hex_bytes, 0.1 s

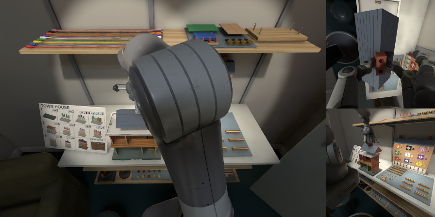R -108 522 541, -1 99 14, -1 -14 99, 17, tips 0 -23 175, 30 94 176, 0 18 178, -30 105 172. Base. Camera 890, 0 70 72, 100 0 0

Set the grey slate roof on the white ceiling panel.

8AA79182F7EF7F9803FAE800800800800800800800800800800800800800800800
